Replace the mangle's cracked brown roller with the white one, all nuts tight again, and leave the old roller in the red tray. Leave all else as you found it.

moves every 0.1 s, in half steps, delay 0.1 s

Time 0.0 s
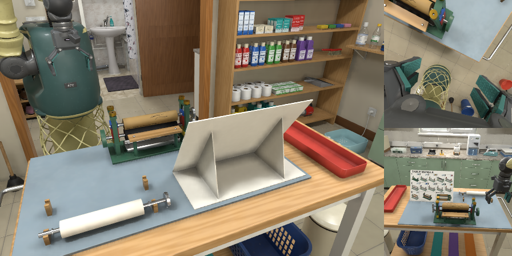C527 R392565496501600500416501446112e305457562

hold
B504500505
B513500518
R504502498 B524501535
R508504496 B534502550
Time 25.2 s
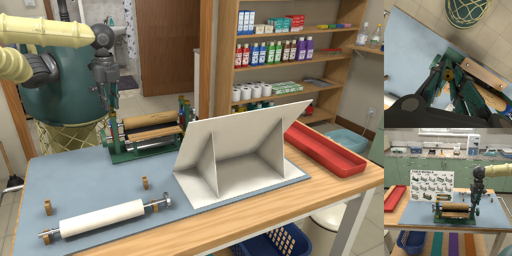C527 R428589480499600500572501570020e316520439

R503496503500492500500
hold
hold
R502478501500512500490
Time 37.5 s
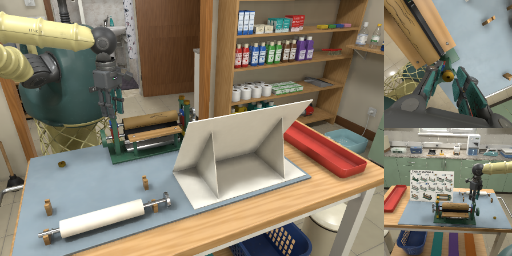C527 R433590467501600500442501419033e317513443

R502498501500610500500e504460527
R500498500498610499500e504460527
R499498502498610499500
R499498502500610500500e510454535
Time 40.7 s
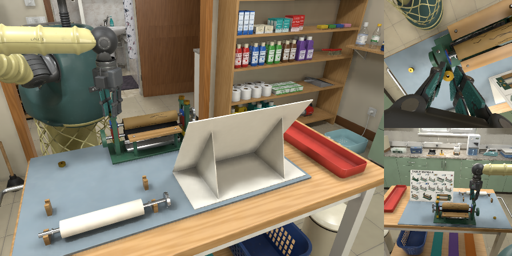C527 R433590468499600500600501492020e318532434

R503500503502396501500
R503500503500398500513e503524490
R503500503501428498500
R502500501501466498500
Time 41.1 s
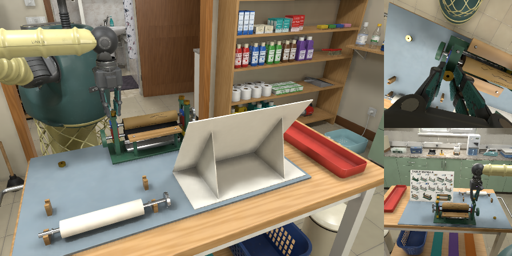C527 R433590468499600499583501556025e319535433

R500500500500490500500
hold
hold
R500500500500542500500
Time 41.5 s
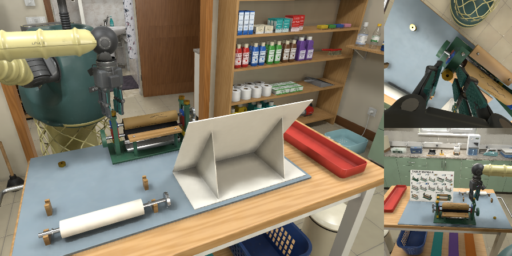C527 R433590468499600500573501568033e319536432

R499500502500586500500e498484506
R500498503500604500500
R502498501500604500500e496482507
R500498500498604499500
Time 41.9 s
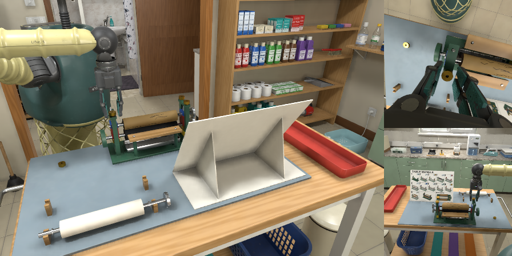C527 R433590468499600501599501515033e318532434

R500500500498606499500e497478510
R500498503500606500500
R500498503500604500500e498476512
R500498500499604502500
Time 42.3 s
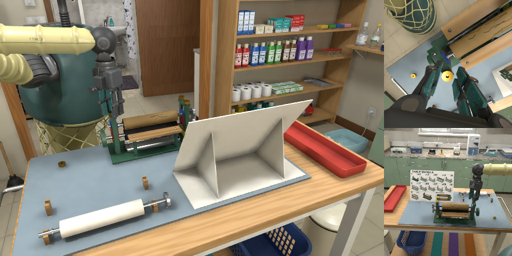C527 R433590468500600501586501449033e318528435

R500500500499604502500e498474512
R502498501498604499500
R502500501498604499500e497474513
R499498502500604500500
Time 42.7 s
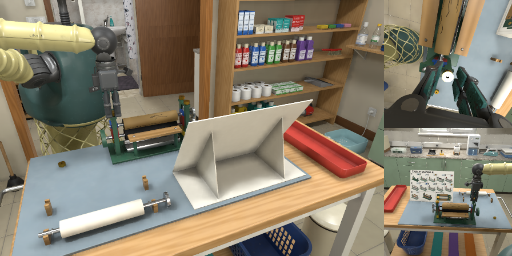C527 R433590468500600501525501403033e317522438

R499500502500604500500e499470517
R502498501498606499500
R500498500500608500500e502466520
R499498502500610500500
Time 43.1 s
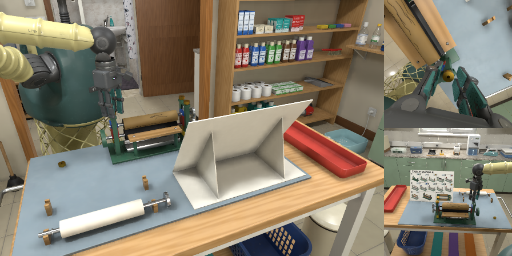C527 R433590468501600500441501419033e317514443

R500500500499610502500e505462525
R502498501499608502500
R502498501498608499500e507458529
R499498502498608499500
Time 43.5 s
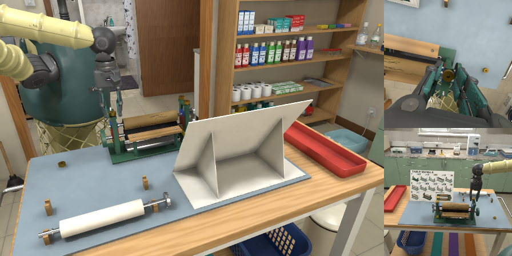C527 R434590468500600500401500487033e318505449

R499500502498610499500e509454536
R500500500500610500500e512454539
R500500500500612500500e515450544
R500498500499596502485e515454541
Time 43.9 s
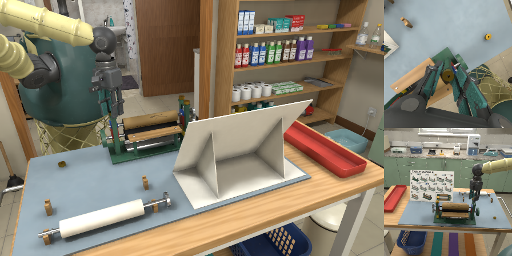C527 R433590468500600500423500564033e320494458

R500498503497558500500
R502498501500504500500
R500500500501444498500e489530473
R500500500501402498500e482552453
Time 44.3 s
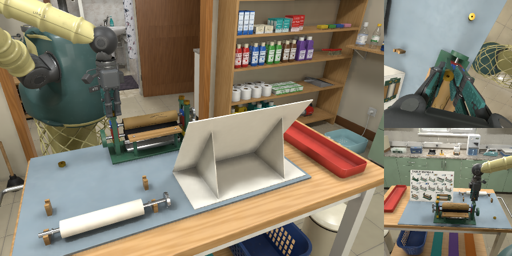C527 R433590468500600499443500582020e320493459

R502500501500384500497e484558450
R502500501500384500500
R502500501502386501500e489552460
R502500501503388500500
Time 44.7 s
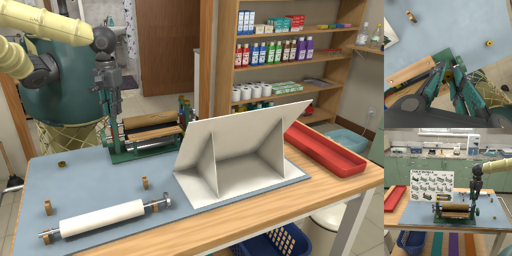C527 R433590468500600499403501524020e318501452

R502500501503388500500e493550465
R502500501500390500500
R503500503500390500500e496544471
R503500503503390500500
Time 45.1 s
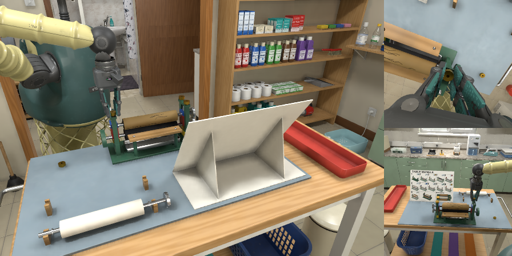C527 R433590468501600499422500437020e317513444

R503500503503390500500e499542476
R503500503501392498500
R503500503501396498500e500534482
R503500503500394500500
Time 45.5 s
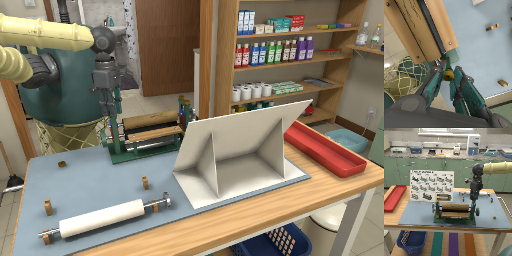C527 R433590468500600500482500402020e317519440

R503500503502394501500e504532483
R503500503503396500500
R503500503503394500500e503532484
R503500503501394498500
